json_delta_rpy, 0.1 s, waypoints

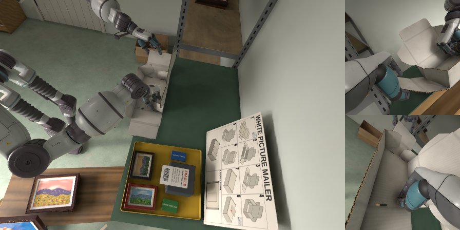R 745 -24 872, 21 -16 -97, 41 91 -6, 0, tips 21 39 153, 26 57 151, 8 57 78. L 692 290 941, 61 -21 -76, -72 24 -65, 34, tips 21 -20 153, 21 -95 155, 9 -54 93. Base. Camera 818 -557 1692, 4 51 -86, 98 14 12

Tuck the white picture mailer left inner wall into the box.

{"right": {"position": {"x": -0.7, "y": -2.2, "z": -21.7}, "rotation": {"roll": 0.6, "pitch": 0.1, "yaw": 0.4}, "thumb": {"thumb_x": 1.1, "thumb_y": 14.9, "thumb_z": -4.0}, "index": {"index_x": 0.7, "index_y": -3.4, "index_z": -1.3}, "middle": {"middle_x": 0.1, "middle_y": -1.0, "middle_z": 0.2}}, "left": {"position": {"x": 5.3, "y": -35.0, "z": 51.5}, "rotation": {"roll": 0.1, "pitch": 0.5, "yaw": 8.8}, "grip": 0.28, "thumb": {"thumb_x": -0.5, "thumb_y": -1.7, "thumb_z": -0.1}, "index": {"index_x": -0.2, "index_y": 0.3, "index_z": 0.0}, "middle": {"middle_x": 0.0, "middle_y": 0.8, "middle_z": -0.4}}, "base": {"forward": 0.0, "left": -0.1, "turn_left": 0.0}}
